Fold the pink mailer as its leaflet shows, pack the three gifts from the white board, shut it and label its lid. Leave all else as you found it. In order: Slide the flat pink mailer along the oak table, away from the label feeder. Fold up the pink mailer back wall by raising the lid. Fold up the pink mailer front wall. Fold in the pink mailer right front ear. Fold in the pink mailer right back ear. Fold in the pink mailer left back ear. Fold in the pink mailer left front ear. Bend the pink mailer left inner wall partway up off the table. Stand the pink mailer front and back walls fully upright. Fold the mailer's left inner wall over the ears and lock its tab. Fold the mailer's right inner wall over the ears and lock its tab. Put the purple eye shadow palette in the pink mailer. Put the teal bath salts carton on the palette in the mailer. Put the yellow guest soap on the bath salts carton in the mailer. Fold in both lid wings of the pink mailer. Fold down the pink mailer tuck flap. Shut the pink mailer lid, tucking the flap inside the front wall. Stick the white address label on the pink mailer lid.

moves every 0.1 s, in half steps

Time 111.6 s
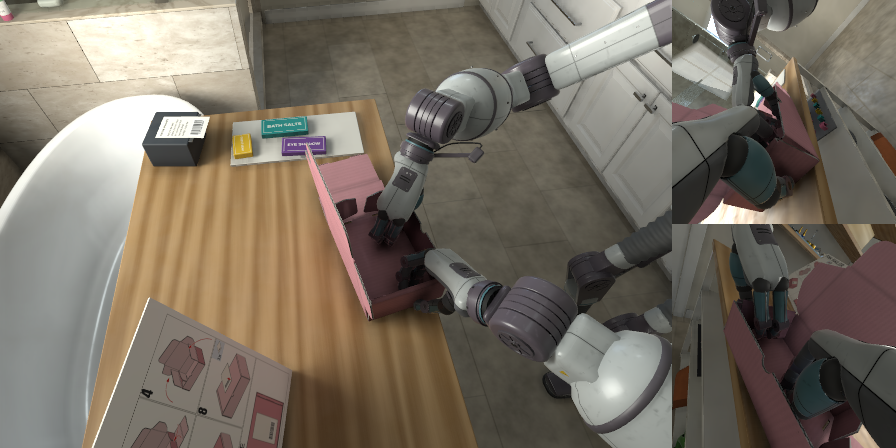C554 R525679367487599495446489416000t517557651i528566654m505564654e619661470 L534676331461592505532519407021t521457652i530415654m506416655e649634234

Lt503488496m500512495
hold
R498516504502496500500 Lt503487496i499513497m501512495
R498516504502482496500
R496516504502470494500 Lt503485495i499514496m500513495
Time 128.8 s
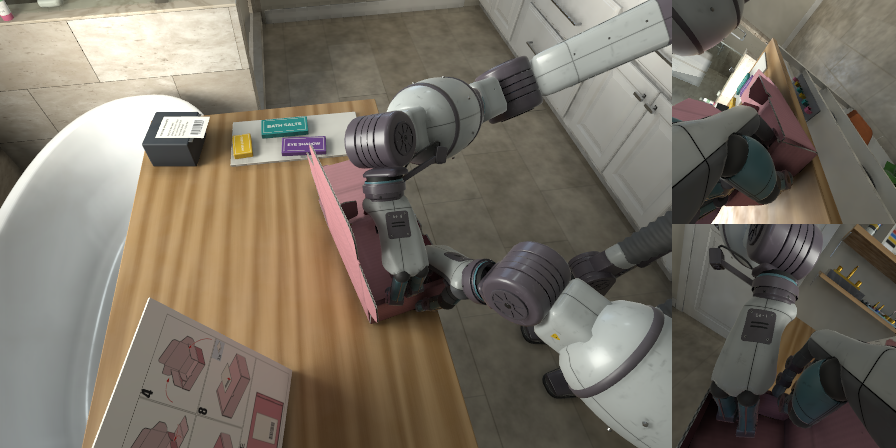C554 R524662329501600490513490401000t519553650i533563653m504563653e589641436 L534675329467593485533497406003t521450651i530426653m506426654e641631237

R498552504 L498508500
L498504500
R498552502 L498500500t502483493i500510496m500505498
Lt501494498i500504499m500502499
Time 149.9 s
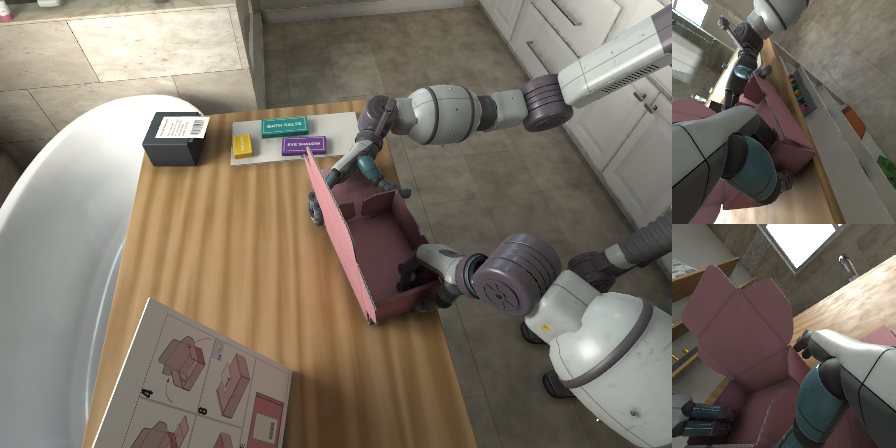C554 R513674379532529410406500467119t521459633i529657633m506657635e629671463 L533676329469593481533491406003t522451651i529427653m506428653e638630238

hold
Ri501499500
R496502498
R498502494
R499500490i500499501
R501502488
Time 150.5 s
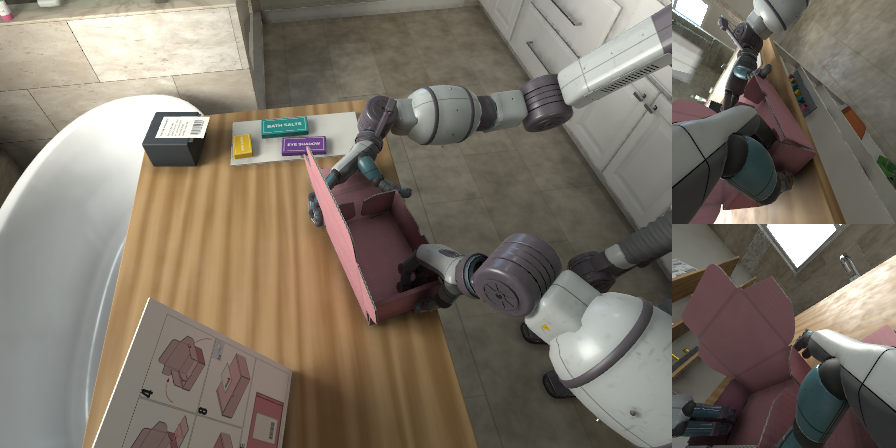C554 R513673378532529410406500466119t521459632i530658632m506657635e629671462 L533676329469593481533491406003t522451651i529427653m506428653e638630238

hold
R498502496
Rt500501501m500498502
Ri500499500m500494505
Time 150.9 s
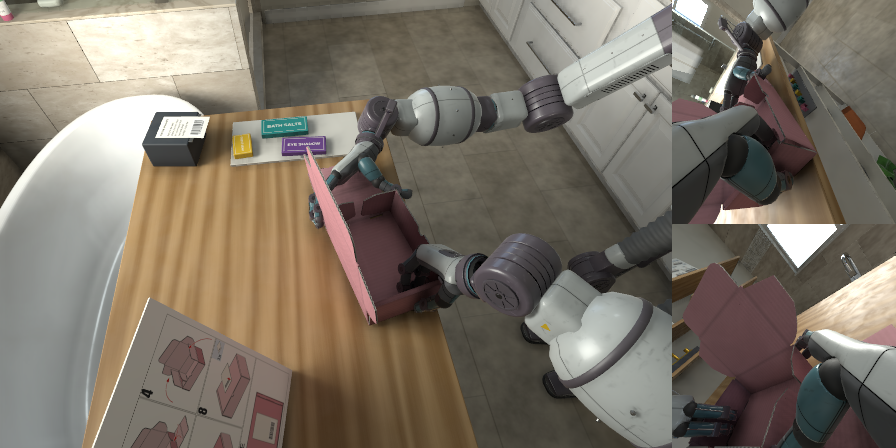C554 R513673377532529410406500466119t521458632i530658633m506656636e629671462 L533676329469593481533491406003t522451651i529427653m506428653e638630238

Rm500491508
R498504498m500489509
Rt501506504i500496503m500499499
Rt501514509i500491506m500498498
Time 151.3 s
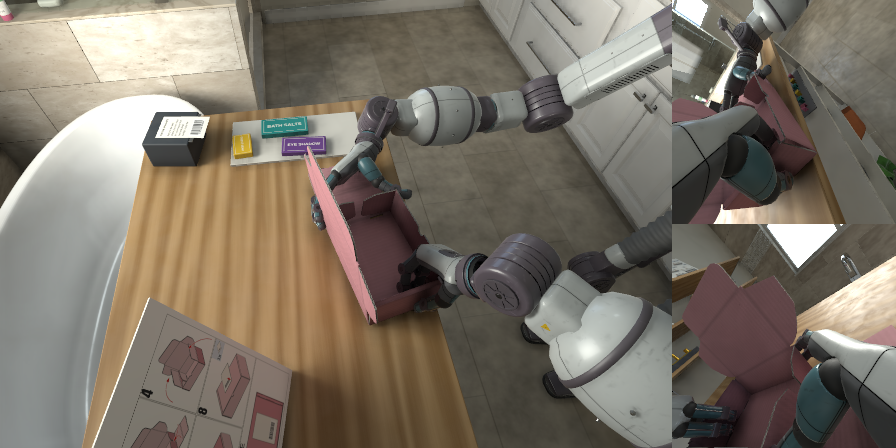C554 R513673377532529410406500466119t521459633i529657633m505653640e629671462 L533676329469593481533491406003t522451651i529427653m506428653e638630238

Rt501522513i500486507m500495498
Rt501519511m500493501
Rt501512507i500491505m500493503
Rt500503502i500497503m500495502
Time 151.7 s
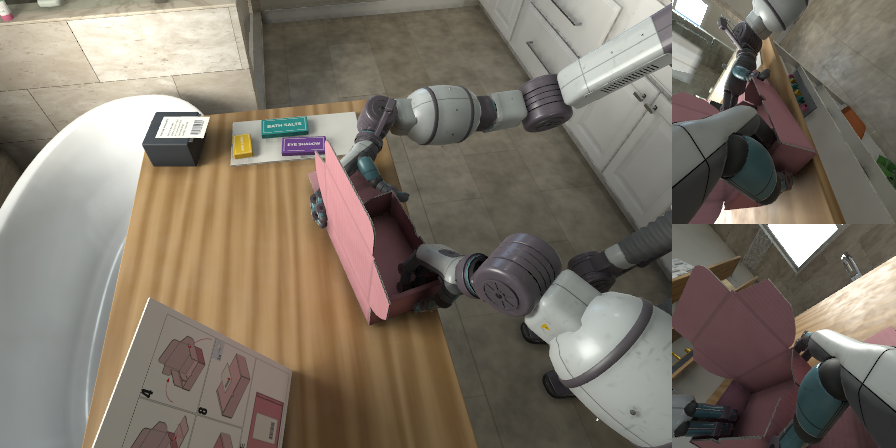C554 R513673378533529410406500466119t521470640i530650637m506650639e629671462 L533676329469593481533491406003t522451651i529427653m506428653e638630238

Rt500499500i500499502m500497502
Rt500496497i500501500m500499501
Rt500495497i500502499m500500501
hold
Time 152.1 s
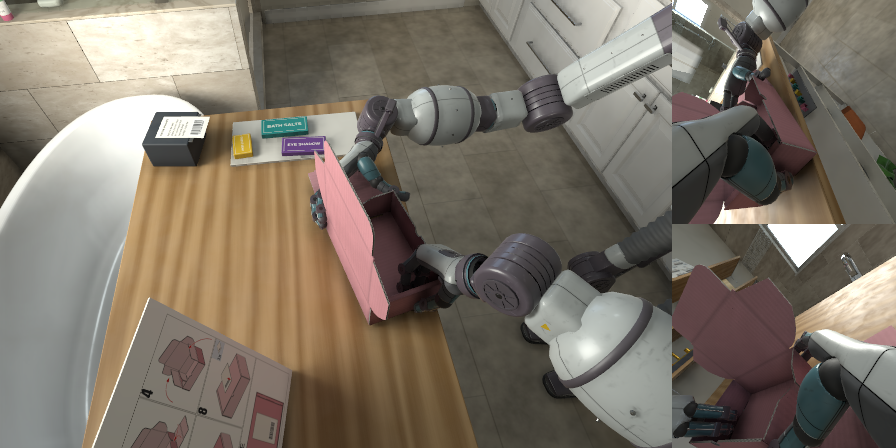C554 R513673377533529410406500466119t520465637i530652637m505650640e629671462 L533676329469593481533491406003t522451651i529427653m506428653e638630238

Rm500499501
hold
hold
L496524498496500498500
Ri500499501 L496526498492500496500
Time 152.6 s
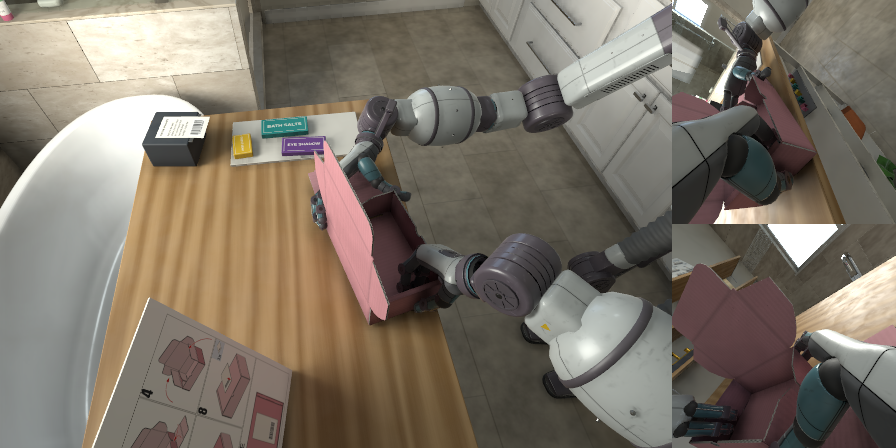C554 R513673377533529410406500466119t520464637i530652637m505651640e629671462 L533676329469593480533491406003t522451651i529427653m506428653e638630239

L496528500490498495500
L496530500490498495500
Rt501501501i500498501m501498501 L496532498492500496500
Ri500497501m501497501 L496534498492500494500
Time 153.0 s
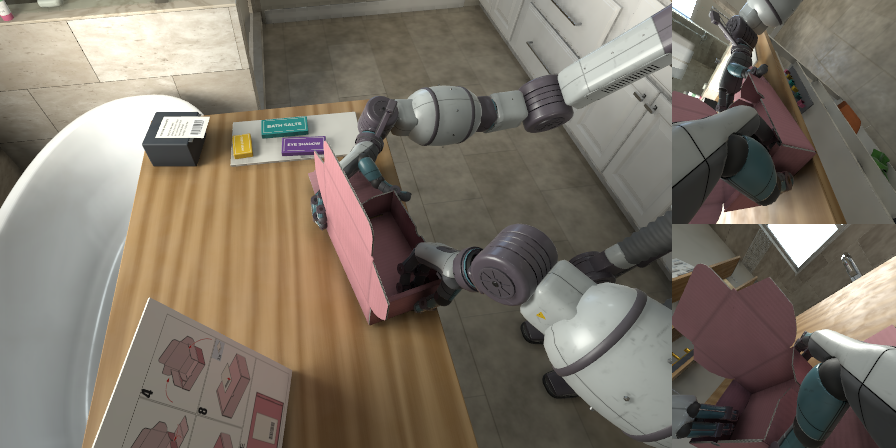C554 R513673377533529410406500466119t520464637i530652637m505651640e629671462 L533676329470592475533486407003t522452651i529428652m506429653e635629240

Rt500502502i500496502 L496534498492500494500
hold
Rt500502501i500496502m500497501
Rt500502501i500496502m500496501 L498534494
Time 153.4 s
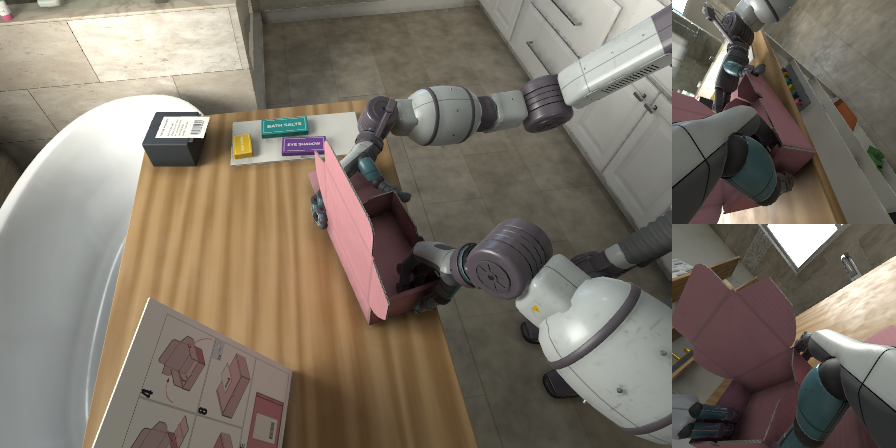C554 R513673377532529410406500466119t521465639i530650638m506650640e629671462 L533676330472592473533483407003t522453651i529429652m506430652e634629241

Ri500495503
Rt500503502 L498530494
Ri500495503m500496502 L498524494
Rt500504502i500494503 L498520494
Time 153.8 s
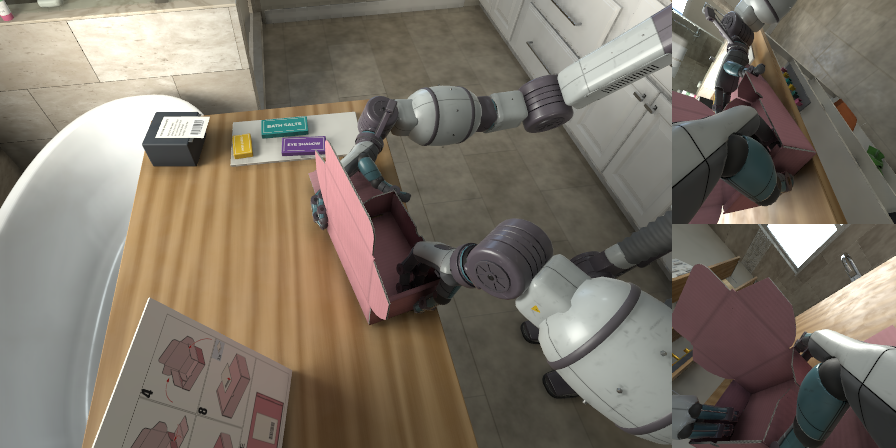C554 R513673377532529410406500466119t521466639i530649639m506649641e629671462 L533676329472592473533483407003t522453651i529429652m506430652e634629241

Rt500504503 L498514494
Rt500505503i500494503m500496501 L498512496t501486495i500507498m500503499
Ri499493503 L498512496t500499500i500501500m500501500
Rt500505503m500496502 Lt500501500i500499500m500499500
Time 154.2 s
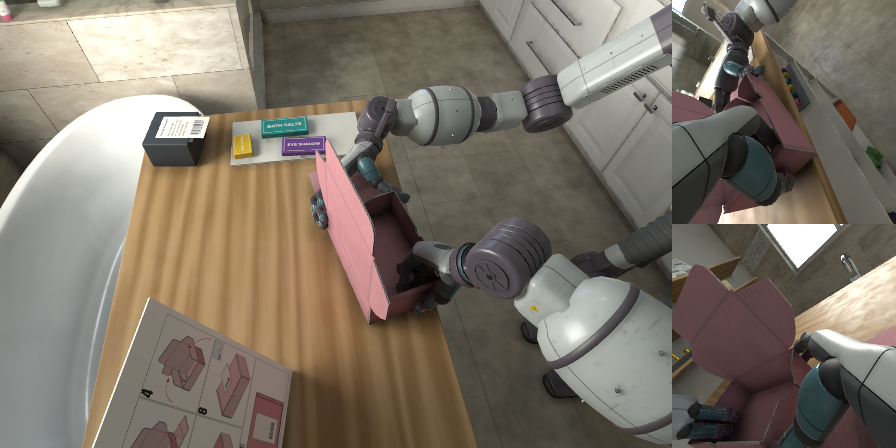C554 R512673377532529410406500466119t521468640i530647640m506647641e629671462 L533676329472592473533482407005t522454652i529428652m506429653e634629241

Rt501512506i499495502m500497501
Rt501512507m500498501 L498510496500500500500t500500499i500499500m500499500
Rt500511505i500495502m500497501 Li500498500m500498500
Rt499510504i500492505m500494503 Lt500501499i500496500m500497500
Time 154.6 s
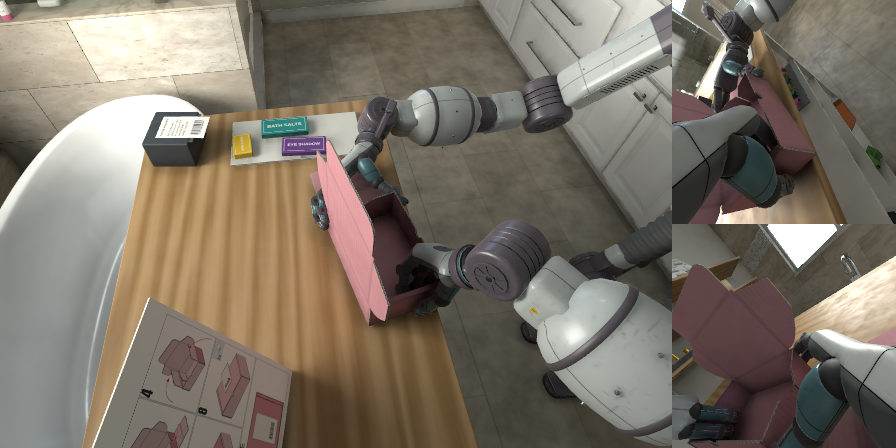C554 R513673377532529410406500466119t522475645i530646640m506646642e629671462 L533677329472592473533483407008t522456652i529428652m506428653e634629241

Rt499510504i500490506m500492504
Rt499511504i499488506m500491504 Lt500501500i500496501
Rt499513504i499486506m500490504 Li500496501
Rt499515505i499486506m500490504
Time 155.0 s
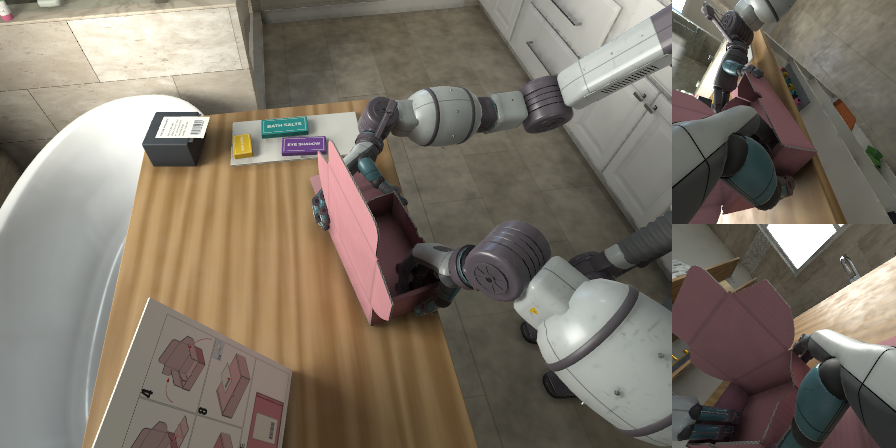C554 R512673377531529410406499467119t521477645i530644642m506644644e629672462 L533677329472592473533482407011t522457651i529426651m506425653e634629241

Rt499516505i499486506m500490504 Li500496502
Rt500517505i499485506m500490503
Rt500518505 Lt500502500i500494502m500498500
Lt500508501i500486503m500493501
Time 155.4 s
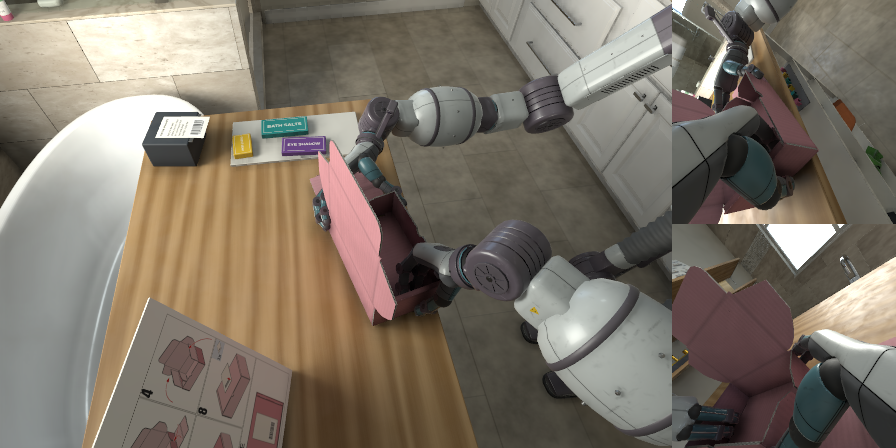C554 R512673377531529410406499467119t521478646i530643644m507643646e629672462 L533677329472592473533483407012t522458652i529425652m506425653e634629241

Lt500509501i500482503m500492501
Li500479503
Rt500517505i499484505m499489502 Lt500504501i501479503m500497501
Li501480503
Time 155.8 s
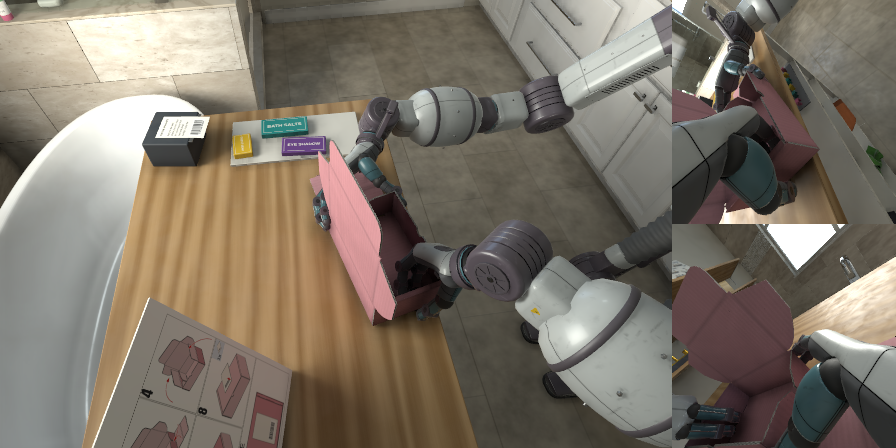C554 R512673377531529410405499467119t521478646i530643644m506643646e630672462 L533676329472592473533483407029t521466653i529416653m506417654e634628241

Li501481503
Li502483502
Li502484502
hold
L500512500
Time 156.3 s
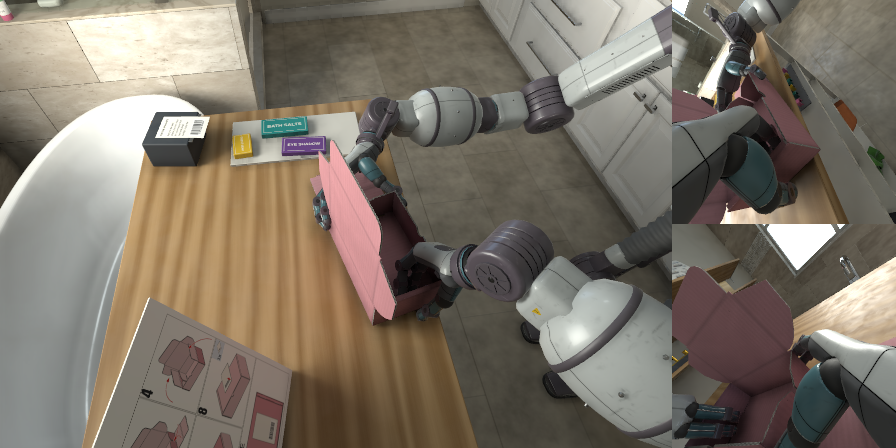C554 R512673377531529409405499467119t521477646i530642644m506642645e630672462 L533676329472592474533483407033t521467653i529412654m506416655e634628241

L500504500
R502502500500498498500 L498500500498502500500
R508502500500502498500 L492502498500504504500i502488501
R514502503502506498500 L486506493500508508500i501493501
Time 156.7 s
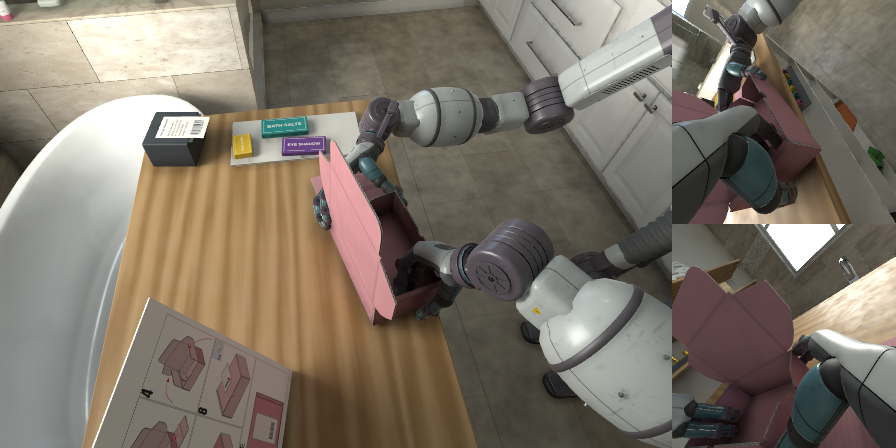C554 R513673377530529409405499468119t521477645i530642644m506642646e631672462 L533675329471592474532484407038t521467653i531402656m506416655e634628240

R518504503502510498500 L483508489501512510500i501498500
R520504503500512498500 L481508489503514512500i500501500
R522504503500514498500e541514522 L477510489503514512500i500504500
R522504505500516498500e543512522 L474510491503516514500i499505500
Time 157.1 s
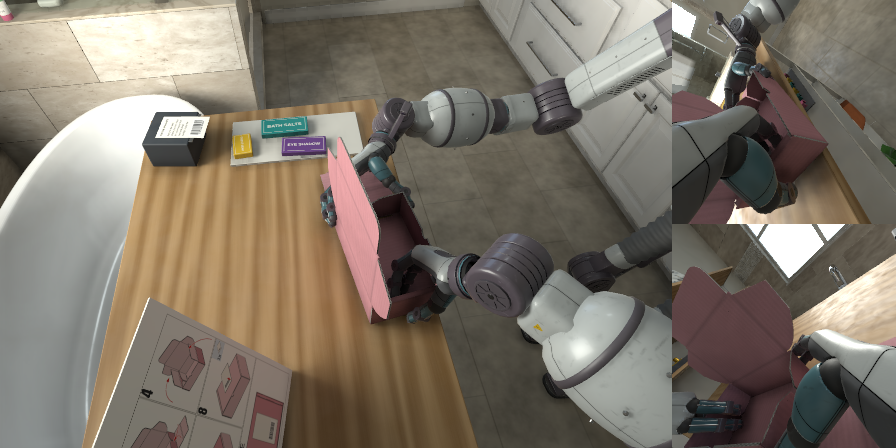C554 R516673377522529407403499477119t521477645i530641644m506642646e638675465 L529675327461590479524488404038t521467653i531402656m506416655e636628239

R524504507500516498500e547514521 L474508491505516514500i499506499
R524504505500516498500 L474508491505516514500i499506499
R524504505500518496500 L474508493507516514500i499506499
R522504503500516496500 L474506497507516514500i500505500
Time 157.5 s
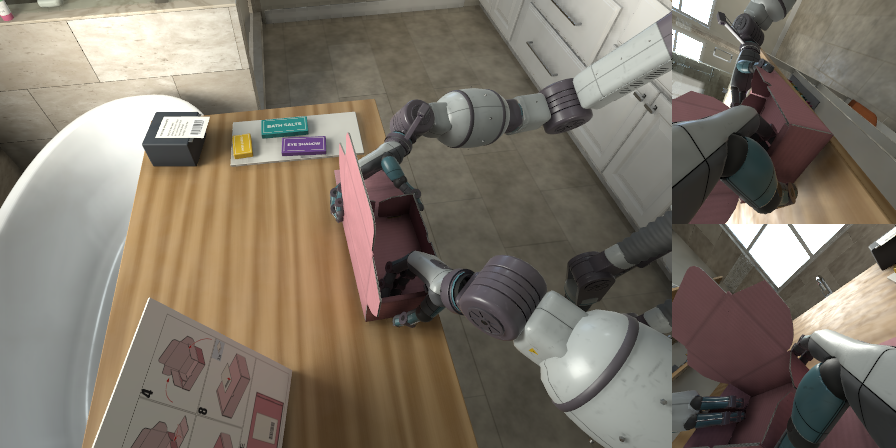C554 R520673378511529405401499488119t521476645i531641644m507641646e647678468 L523676326451586488514494401034t521467653i530410655m506416655e638629238

R522504503500516498500 L476504499507514512500
R518504503500514498500 L478504501505514510500i500502500
R516504503500512498500 L482504499506512508500
R512504503500508498500 L486504499504508506500
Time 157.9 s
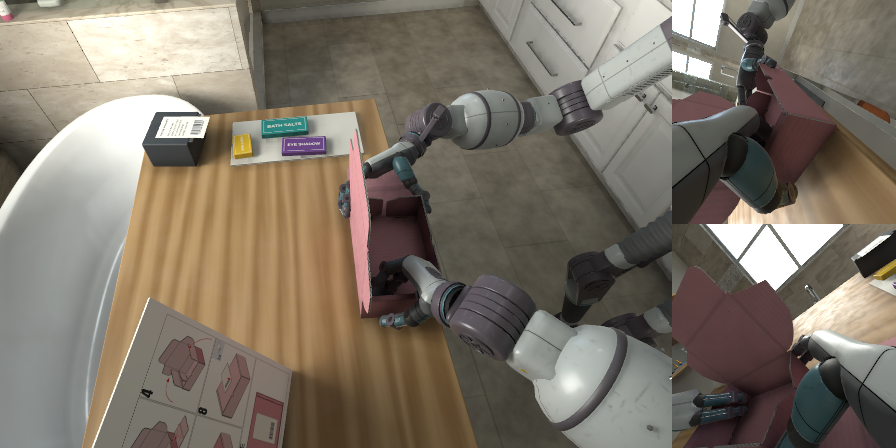C554 R524673378502529404400499498119t521476645i531641644m507641646e655680469 L518676327444583497504500400032t521467653i530412655m506417655e639630238

hold
Li500501499
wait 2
Li500501500
hold
L502500500
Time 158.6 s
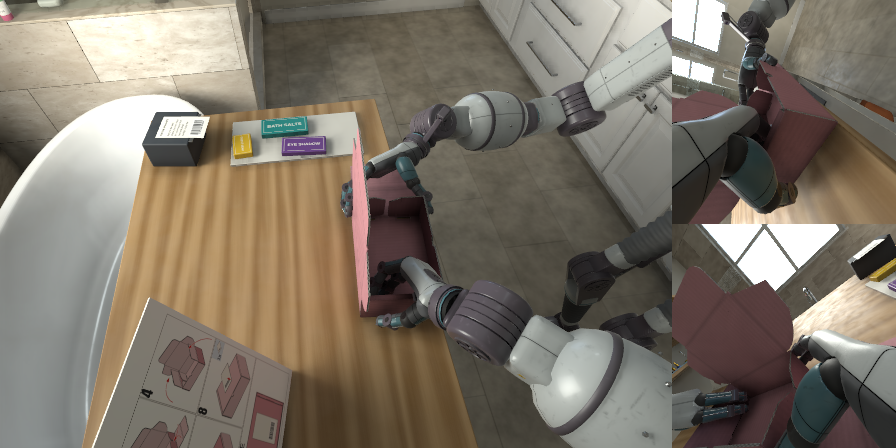C554 R525673378500529404400499499119t521476645i531641644m507641646e656681469 L517676327443582498503500400032t521467653i530413654m506417655e639631238

L504498502i500502500
L506496502
hold
Li499500500
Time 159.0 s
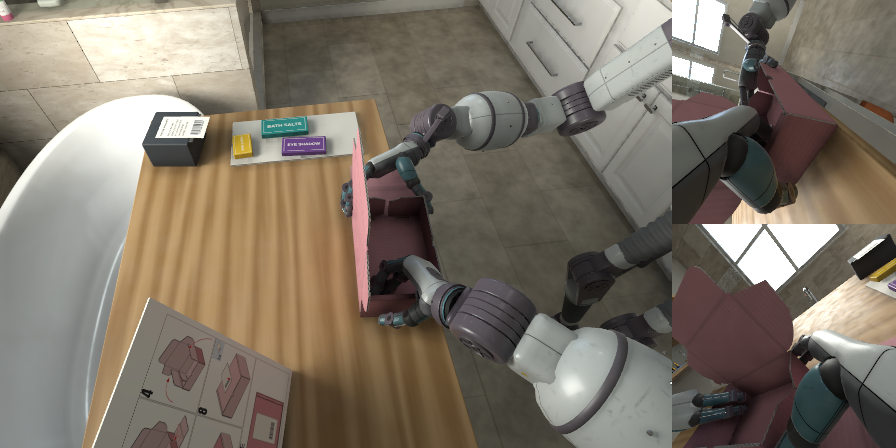C554 R525673378500529404400499499119t521476645i531641644m507641646e656681469 L518676327443582498503500400031t521467653i530414654m506417655e639630238

Li500499500
hold
Rt503515505i499488504m500493502 L500502500t500499500i500501500m500502500
Rt499505502i499496502m500497501 L506502496500498500500t500496500i500505500m500504500
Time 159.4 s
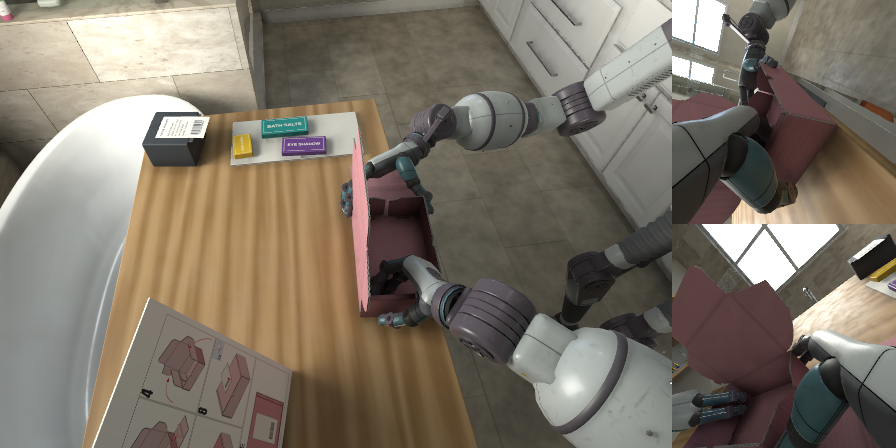C554 R525673378500529404400499499119t522476645i531641644m507641646e656681469 L518676327443582498503500400031t521467653i530413655m506417655e639630238

Rt500499500i500501500m500501500 L510500495500496500500t500495500m500505500
Rt499500500 L510500495500496500500i500499500m500505500
R500502500500502498500i500499500m499500500 Lt500496500m500500499
Lt500496500
